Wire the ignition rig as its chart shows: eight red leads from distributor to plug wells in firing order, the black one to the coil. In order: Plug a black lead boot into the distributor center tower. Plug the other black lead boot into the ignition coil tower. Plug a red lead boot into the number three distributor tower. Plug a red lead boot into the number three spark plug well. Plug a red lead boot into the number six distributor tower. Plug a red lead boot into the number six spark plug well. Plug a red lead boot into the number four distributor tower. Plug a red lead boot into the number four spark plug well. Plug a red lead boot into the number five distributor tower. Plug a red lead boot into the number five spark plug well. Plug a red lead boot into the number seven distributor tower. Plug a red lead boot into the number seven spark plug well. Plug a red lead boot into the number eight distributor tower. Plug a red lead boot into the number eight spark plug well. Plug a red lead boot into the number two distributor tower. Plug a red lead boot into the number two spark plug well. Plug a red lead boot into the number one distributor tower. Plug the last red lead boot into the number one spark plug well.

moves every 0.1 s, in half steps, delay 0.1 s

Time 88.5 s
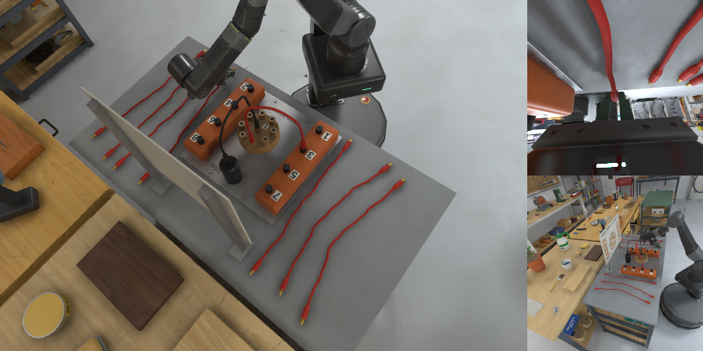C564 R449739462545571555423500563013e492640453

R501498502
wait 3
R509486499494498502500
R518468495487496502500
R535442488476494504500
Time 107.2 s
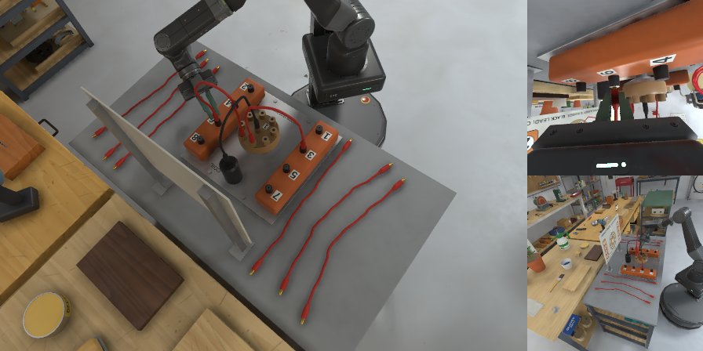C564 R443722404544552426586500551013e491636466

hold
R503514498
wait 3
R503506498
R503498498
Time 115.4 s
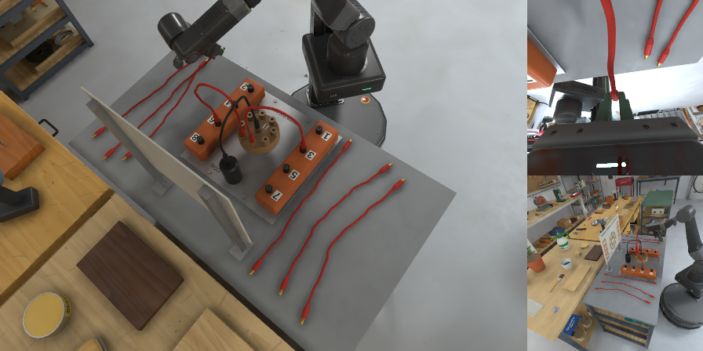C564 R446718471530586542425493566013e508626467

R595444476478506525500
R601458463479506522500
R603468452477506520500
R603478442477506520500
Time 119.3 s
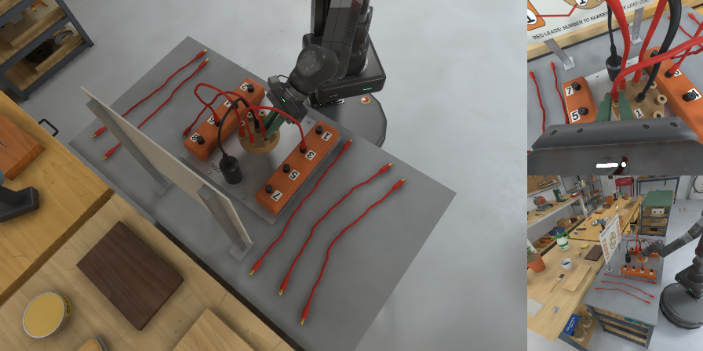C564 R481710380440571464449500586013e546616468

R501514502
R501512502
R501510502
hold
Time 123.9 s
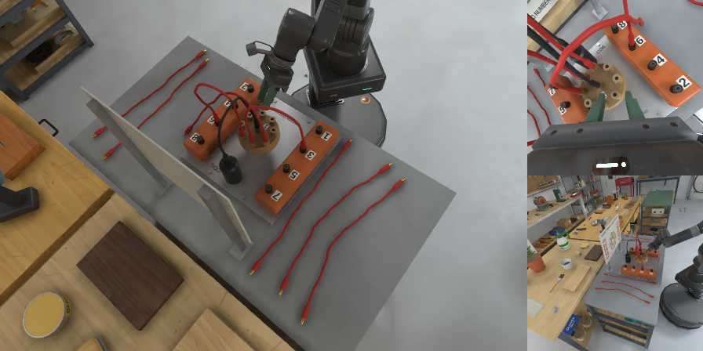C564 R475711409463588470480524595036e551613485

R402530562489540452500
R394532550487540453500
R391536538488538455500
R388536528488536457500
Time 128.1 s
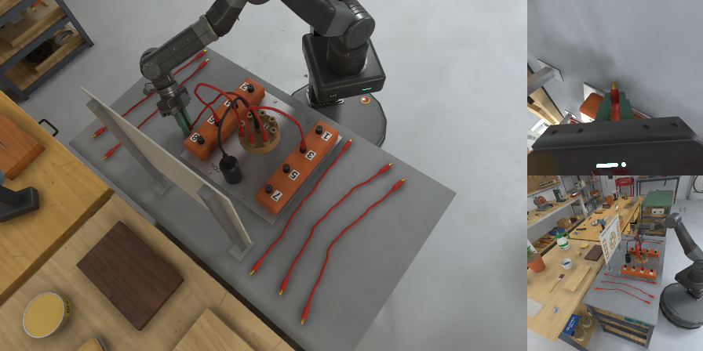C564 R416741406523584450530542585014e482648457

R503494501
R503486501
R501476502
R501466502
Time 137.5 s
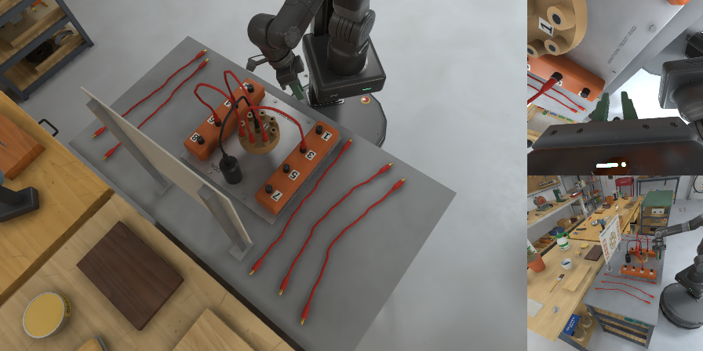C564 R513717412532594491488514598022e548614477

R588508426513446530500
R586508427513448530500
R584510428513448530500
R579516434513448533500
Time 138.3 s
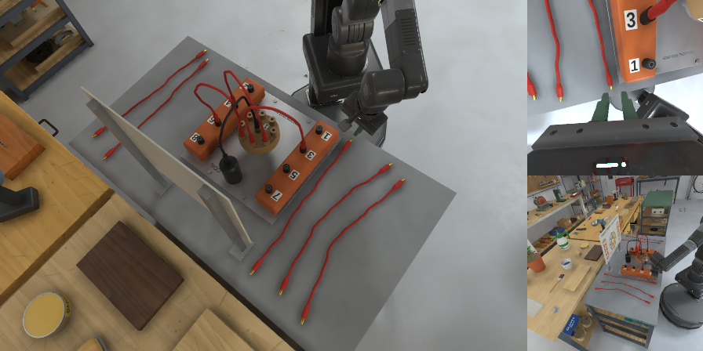C564 R544723386485597517428478565022e558619455

R501534502501494504500
R496518505
hold
hold
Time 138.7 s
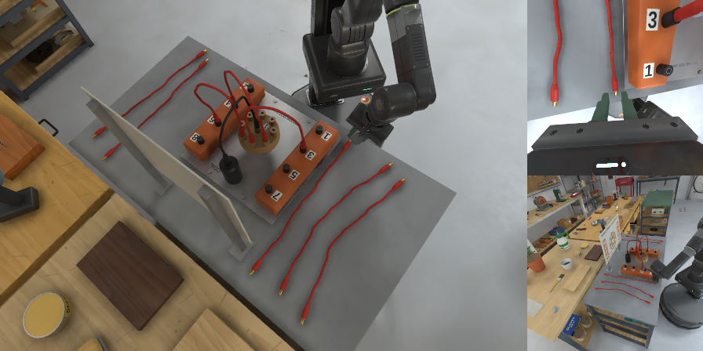C564 R545731384478596517424472559022e561621449

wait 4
R499498503
hold
hold
R499502503
R496512505
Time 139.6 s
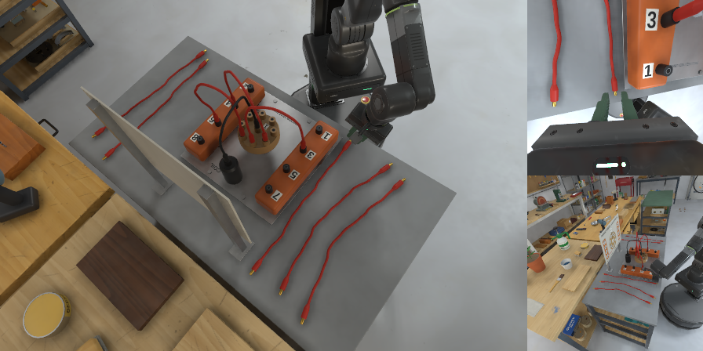C564 R545730385478596517424473559022e561621450

R496526508
R495540511
R492548513
R491544511
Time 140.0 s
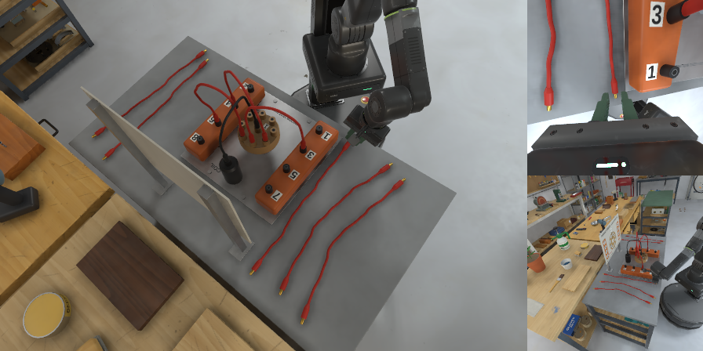C564 R544736386479596517424473559022e561622448

R491536508
R495526506
R496516505498500501479
R498506504
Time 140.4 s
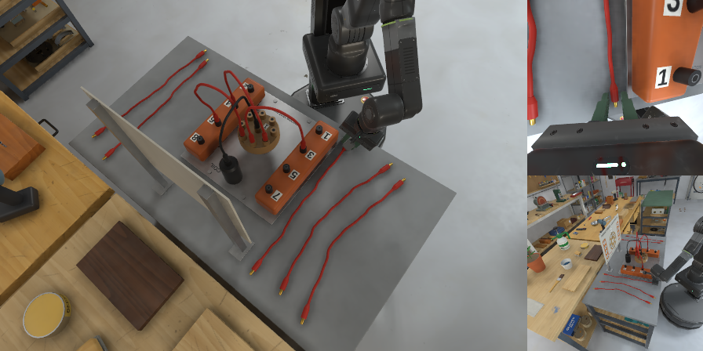C564 R542745387478596517424472559022e561624443

R499502503
hold
R501498502
R506490498498500497500
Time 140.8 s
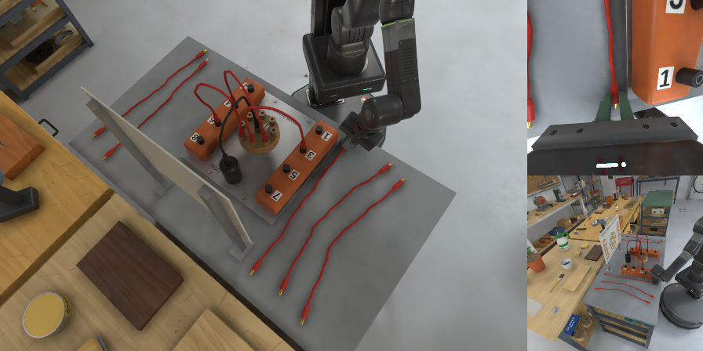C564 R542745388478596517425472560013e561624443

R513484491494502492500
R530488477484502480500
R546498464474502469500
R537506470478502471500
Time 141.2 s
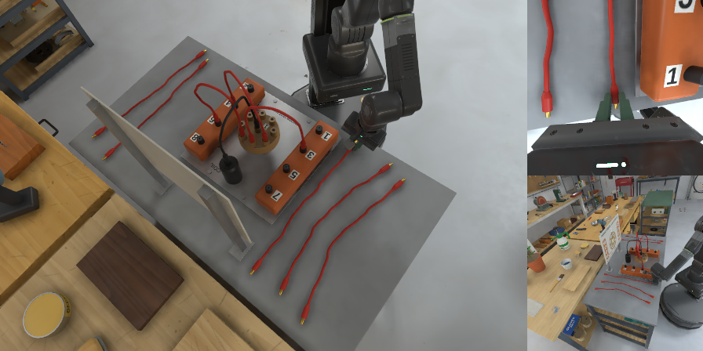C564 R548743383492599506423490562013e560622447

R521510481486502483515
R509506492493500493500
hold
R499498503
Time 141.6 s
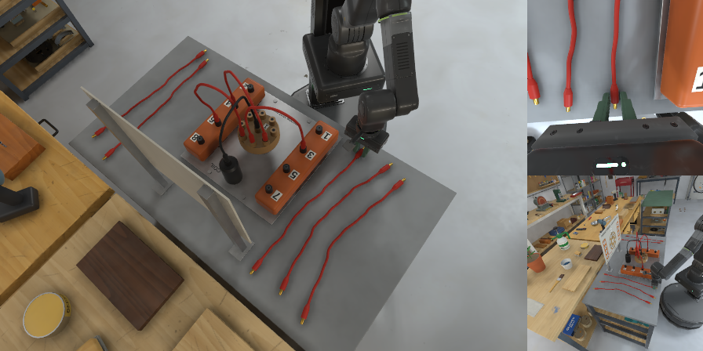C564 R551745380499600500422500563028e559622447

R499500503502500499500
R501500502509500492500
R502500503519500485500
R499500503528500476500
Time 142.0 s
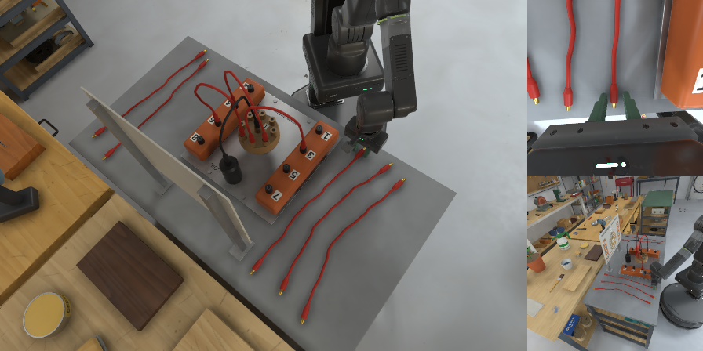C564 R551745380505600507422500563028e558624444

R501500502536500471500
R501500502541500467500
R501498504541500467500
R501498504540500466500
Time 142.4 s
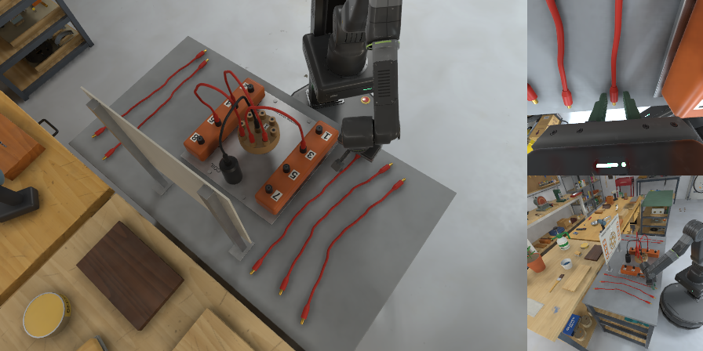C564 R552745380524592530422500563028e554629433

R501496504538500467500
R502498503532500473500
R502496503524500481500
R501498502512500489500
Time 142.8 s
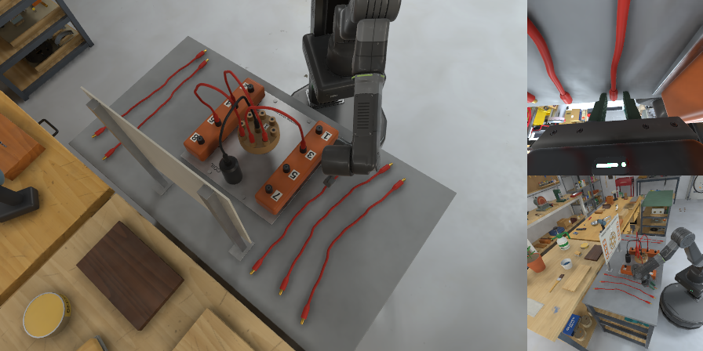C564 R552744381543573553422500563028e548641418

R499498503505500497500
hold
hold
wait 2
R500502500
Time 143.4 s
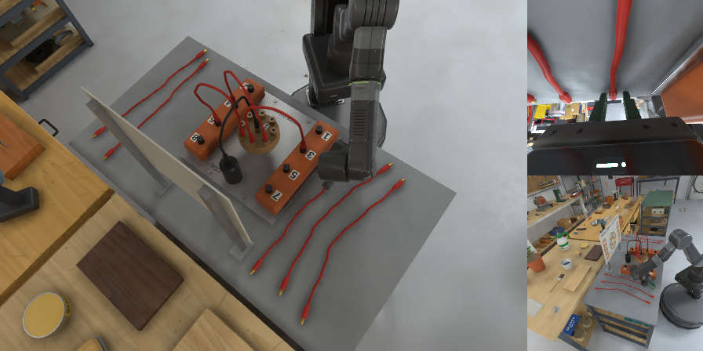C564 R552744381544571555422500563028e547642417

R499504498500500500472
hold
hold
hold
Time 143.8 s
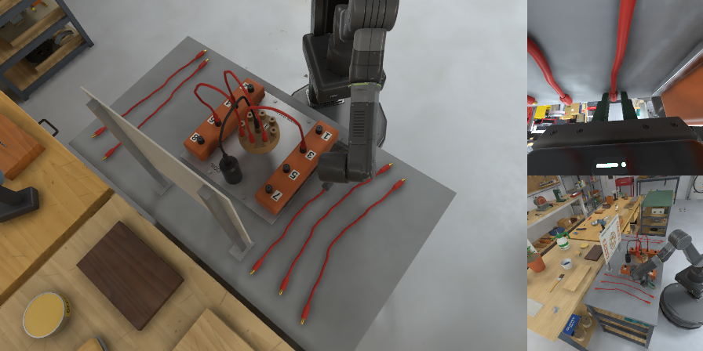C564 R552745381544571555422500563014e547643416

hold
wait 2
R501492502
R501482502
R501470502
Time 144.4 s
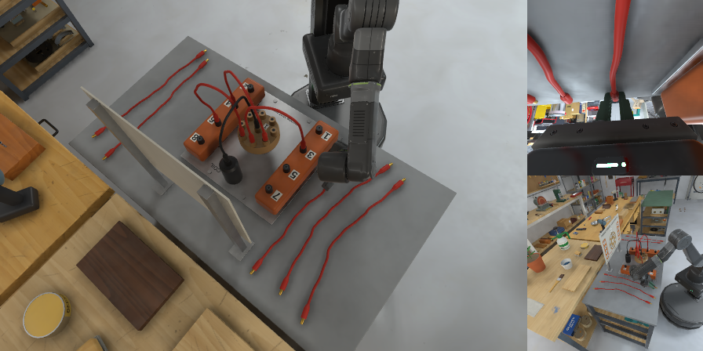C564 R552743380544571555422500563013e547642417

R501464502
R501474502
hold
hold
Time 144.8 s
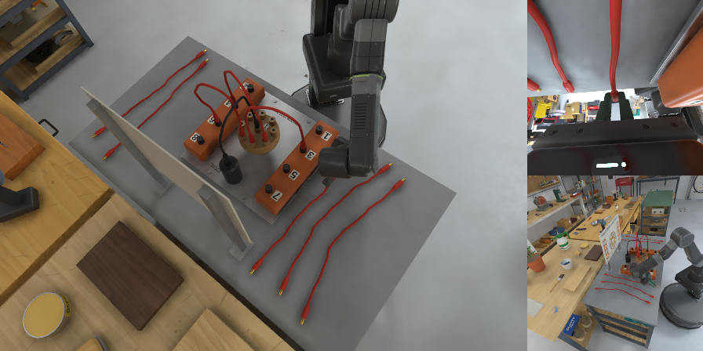C564 R552738380544571555422500563013e547640419

hold
hold
R496486508494500502500
R491468516487498506500
R482442527476498514500
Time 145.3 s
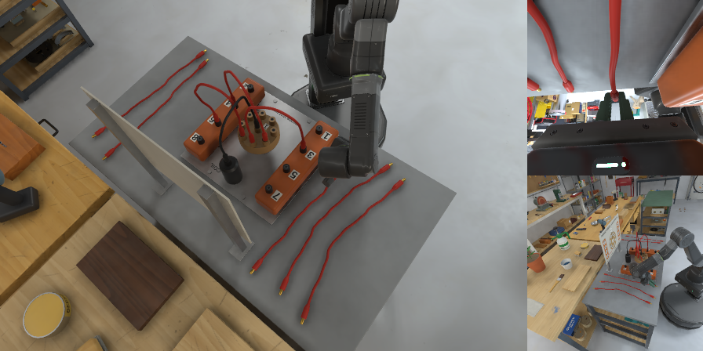C564 R551737381544573553422501563013e547636423

R473424535467498520500
R461412546460496523500
R447412550455496523500
R432420553454496524500
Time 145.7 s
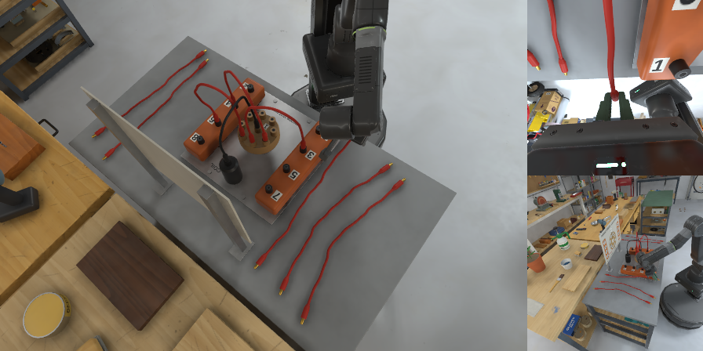C564 R544721389531589533420506560013e550620452

R419432555452498525500
R405446552453498527500
R394456550451498528500
R385466544451498531500
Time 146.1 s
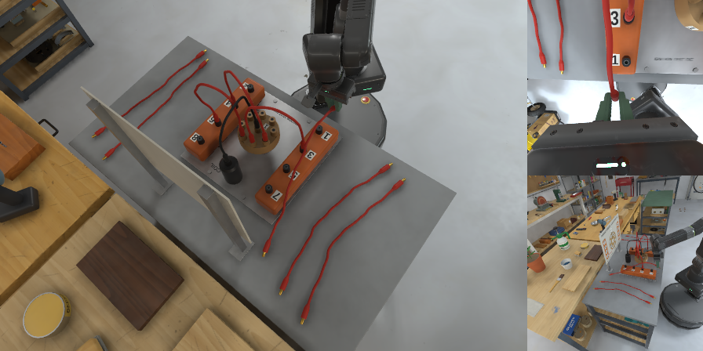C564 R528708399516599503418512556013e551614476

R378474537450500534500
R374482528450500537500
R371486517449500539500
R370488504452500540500
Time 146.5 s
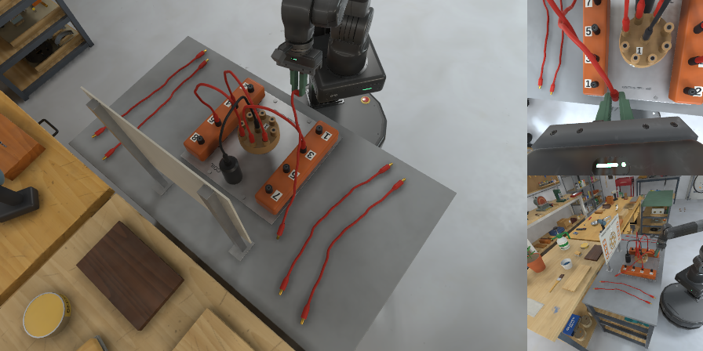C564 R502702407494594466415512551013e557613496

R373494487458500538500
R383506466468498531500
R397518449480494523500
R423528444490492514500
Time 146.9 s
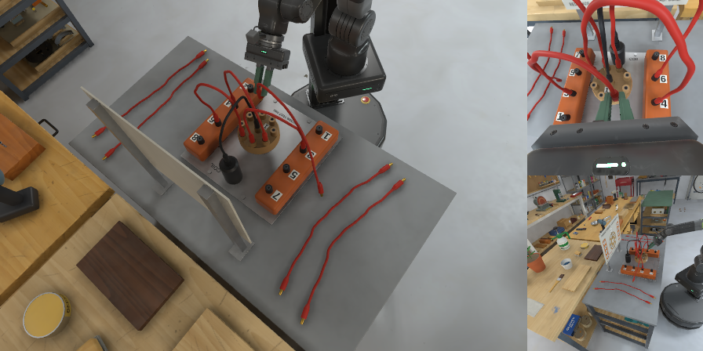C564 R476701405472575440412505547013e556613492

R451534449497492507500
R475528466499494503500
R490520485
R499508496
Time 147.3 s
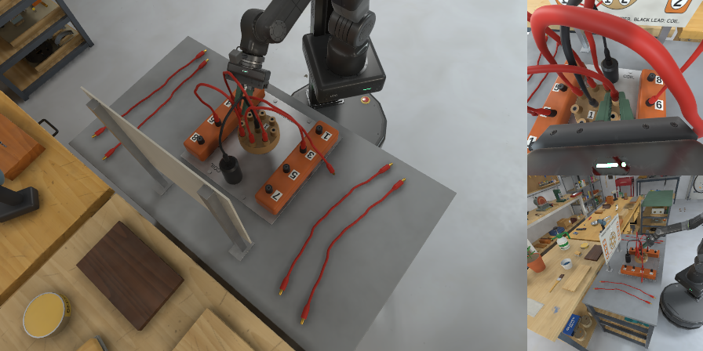C564 R463708395471570435409500541013e543614479

R502502499
R502500499502500499500
hold
hold
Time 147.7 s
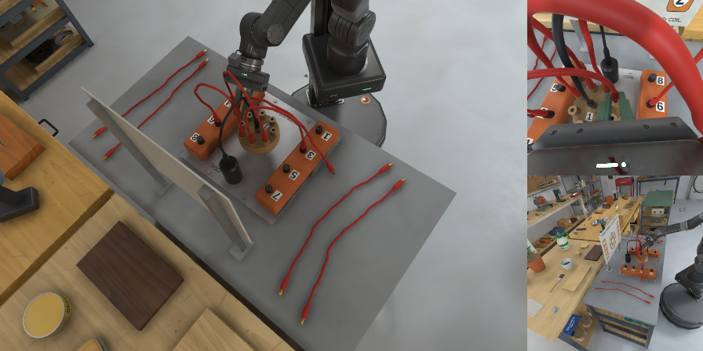C564 R463708394471571436409500541013e543614478

hold
hold
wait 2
R504500499
hold
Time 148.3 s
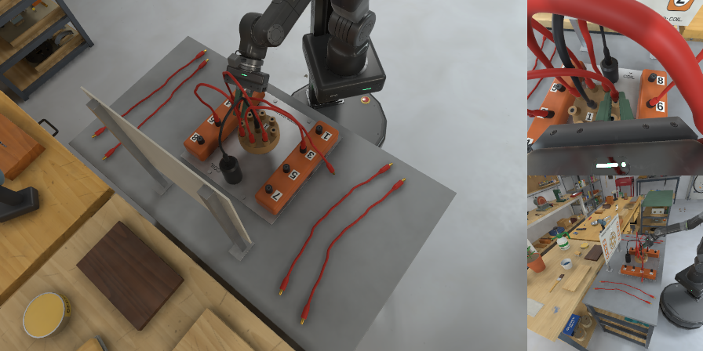C564 R463708394471571436409500541013e543614478

hold
hold
R503504501
R503510501
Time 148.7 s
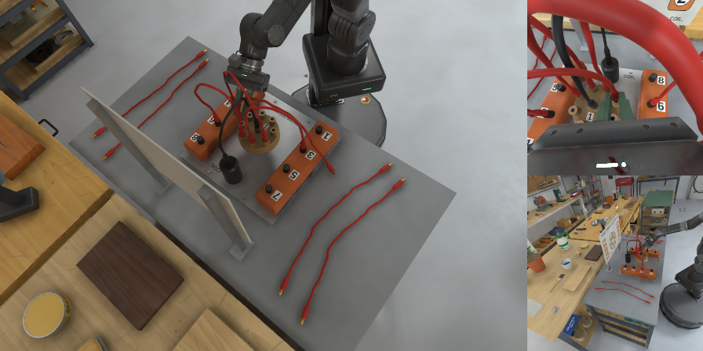C564 R464709394471571436409500541013e543614478

R502514499
R503514501
R501512502
R501510502
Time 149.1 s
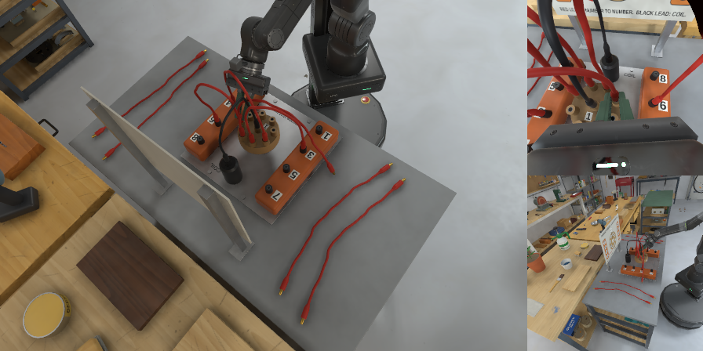C564 R464712394471571436409500541013e541615477

R503510501
hold
hold
hold
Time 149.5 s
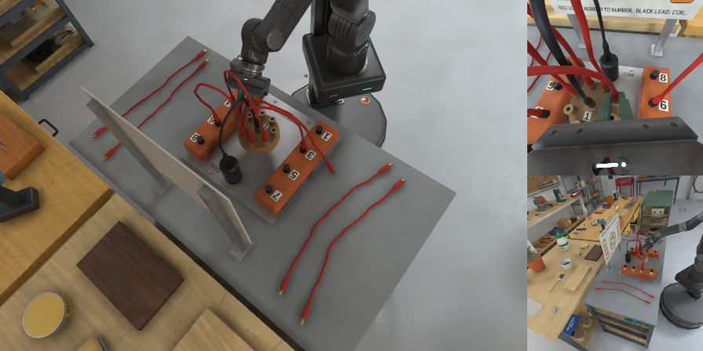C564 R463713394470570435409500542013e541615476

hold
R503508501
R503514501
R503518501
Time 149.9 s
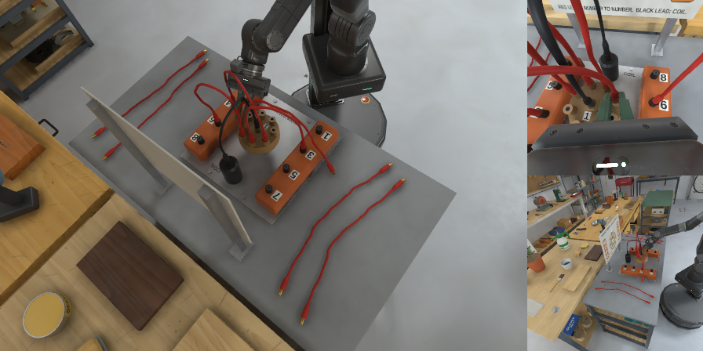C564 R463713394470570435409500541013e541615476

R503520501
R504520499
hold
hold
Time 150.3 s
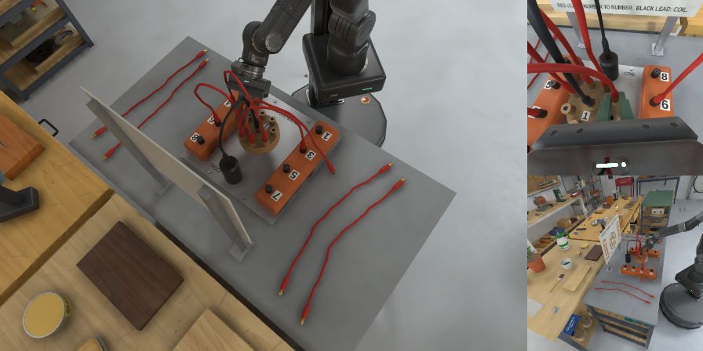C564 R463715394470570435409500542013e540615475

hold
hold
R503504501
R503496501
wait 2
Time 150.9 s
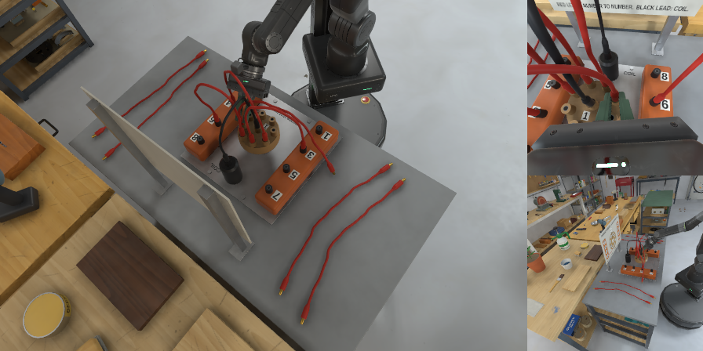C564 R463715394471571436409500542013e540615475

hold
hold
hold
hold
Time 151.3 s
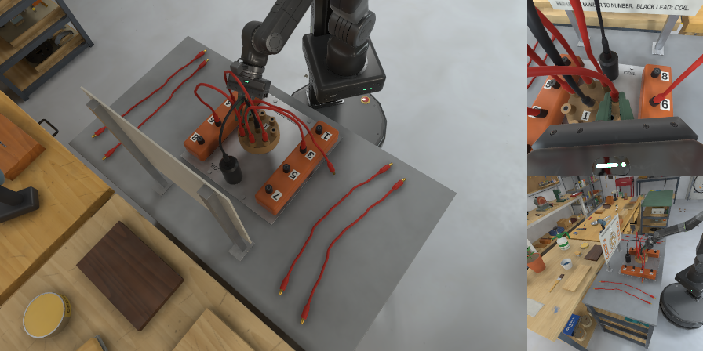C564 R463715394471571436409500541013e540615475

R503496501500500500515
hold
hold
hold
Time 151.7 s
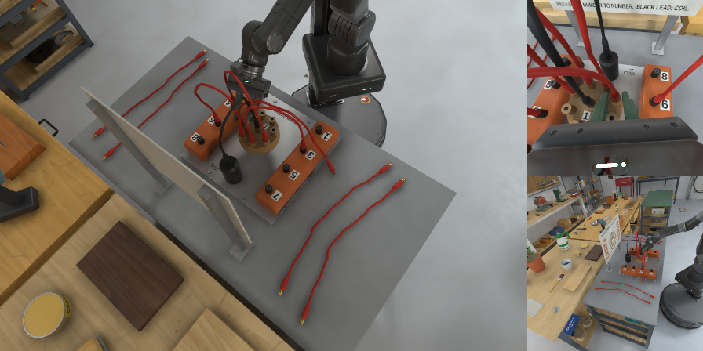C564 R464714394471571436409500542028e540615475

R503498505
R507492510
R517484522500498500500
R529476536501496502500
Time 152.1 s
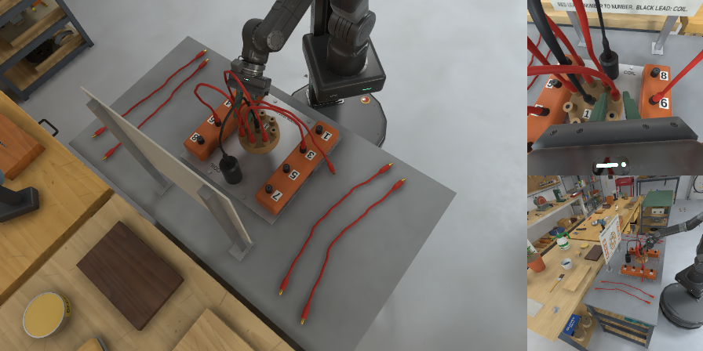C564 R465713396471571436409500541028e542614478

R551474543506492508508
R576476540512484514500
R600486526520472515500
R614496507528462517500
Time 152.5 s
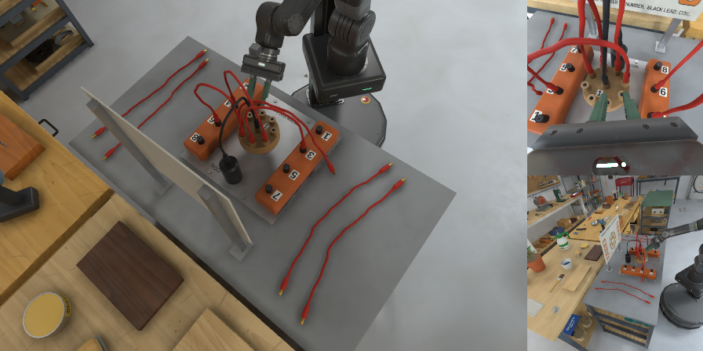C564 R477708404472573437406491532028e552613487

R617506488536456517500
R615514473540452516500
R609520462543452514500
R604524454545454513500
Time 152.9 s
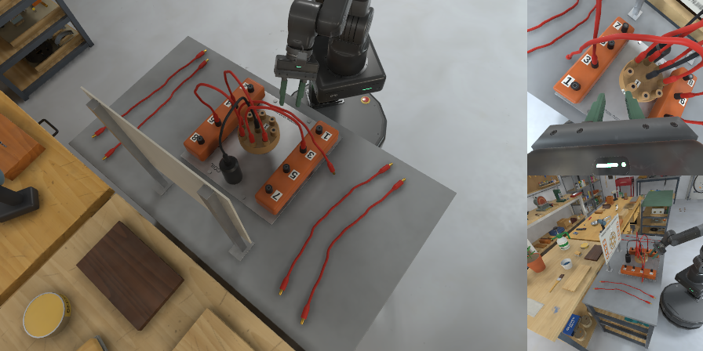C564 R505711400481587454404474490036e556613496

R598528445546456515500
R593530437547456516500
R586534432550458517500
R579538427550460517500
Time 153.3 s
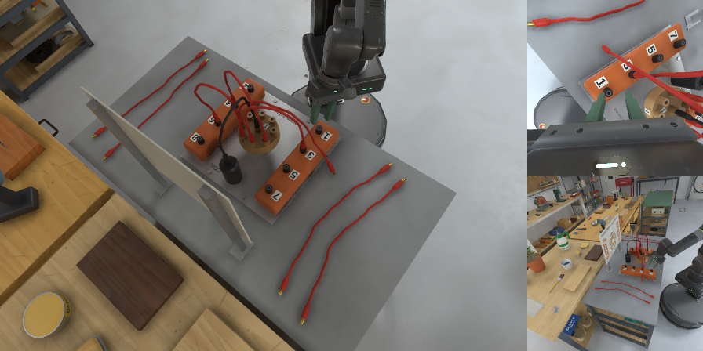C564 R522716389481595477415472456036e553613483

R568544422550462517500
R556550418551464518500
R543556420548464518500
R530560424546466517500
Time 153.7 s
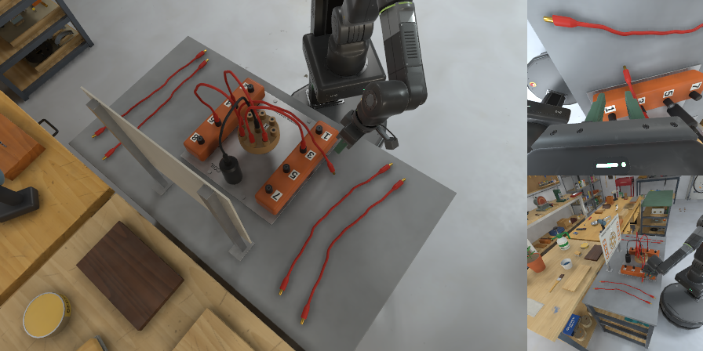C564 R536726372469595507435485426036e558621451

R519552436539472515500
R511540456528482510500
R504520478515490504500
R500508493
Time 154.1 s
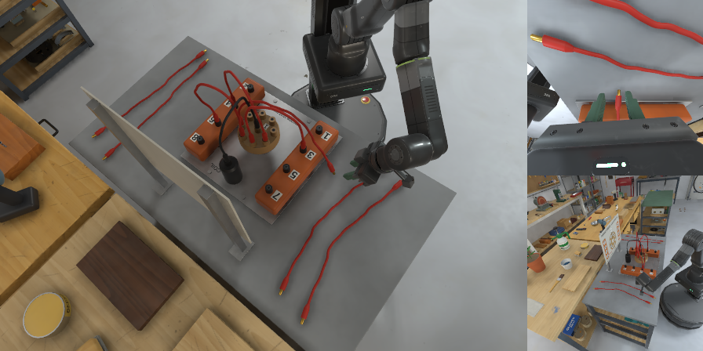C564 R540736360458587525450501413036e566636425

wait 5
R501498502
hold
hold
hold
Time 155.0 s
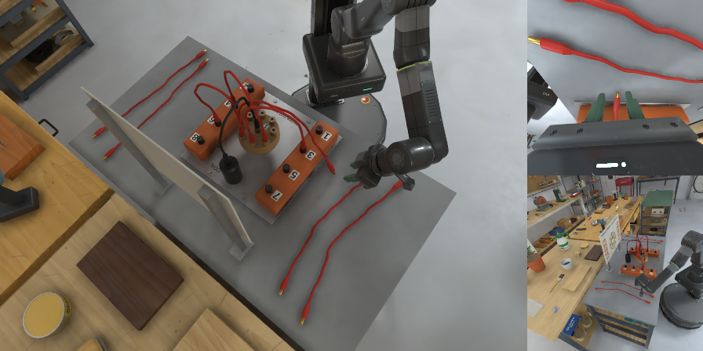C564 R540736359458587525451501413036e566637423

hold
hold
R497498502
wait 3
R486504512491500504500
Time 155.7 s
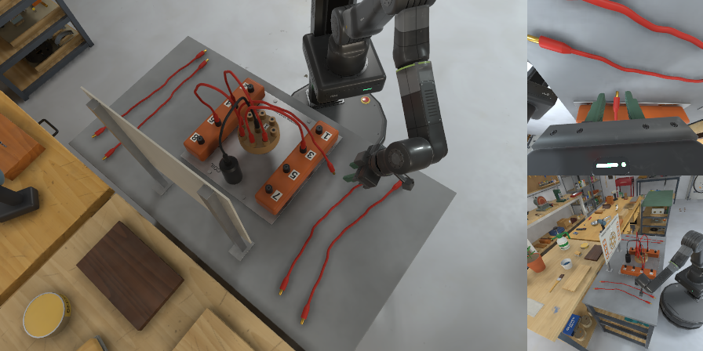C564 R540736359458587525451501413036e566637423

R470510520481498508500
R456514528475498510500
R450518529475500510500
R456514525485500506500
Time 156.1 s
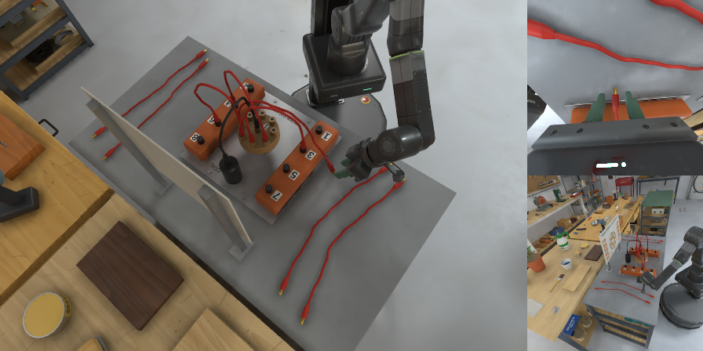C564 R531740364452587511452484414036e563632430

R471508517
R487504509
R497500502
hold
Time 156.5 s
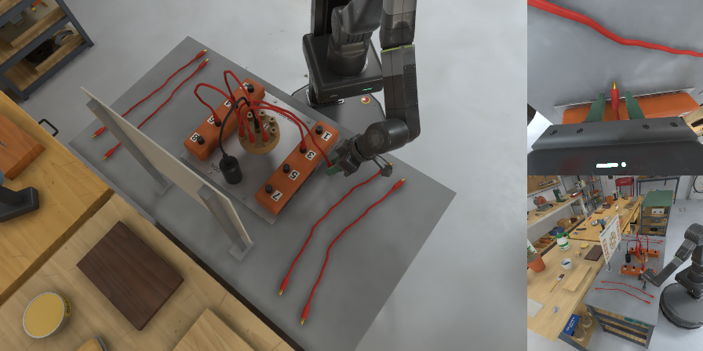C564 R527741366451587509452482414036e561631431

hold
hold
hold
hold
R499498503500500500464
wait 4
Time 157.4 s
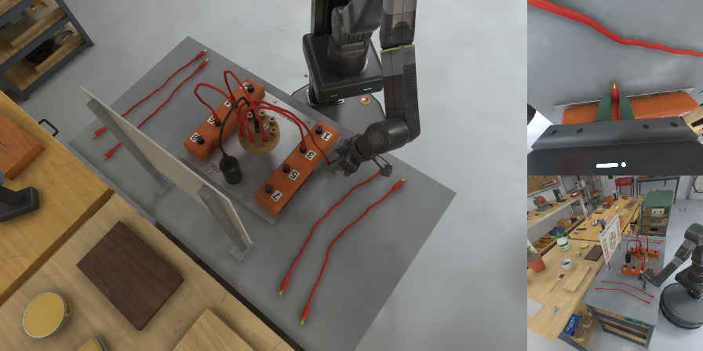C564 R527741366451587509452482414014e561631431

hold
R501496502
R500488500
R500476500
R499464503
R499468503
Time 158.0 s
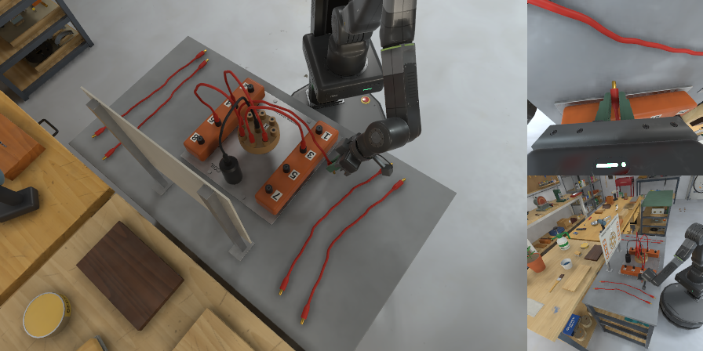C564 R527737366451587509452482414014e561629433

R499484503
hold
hold
hold
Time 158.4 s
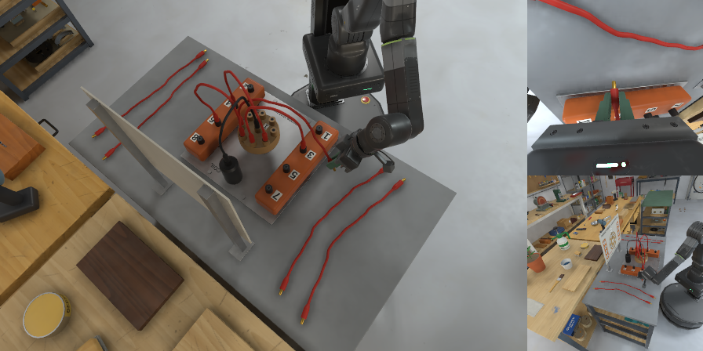C564 R527734366451587509452482414014e561629434

R501498502
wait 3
R491484497503498505500
R474466491509496513500
R449444486519494524500
R427430485526492531500
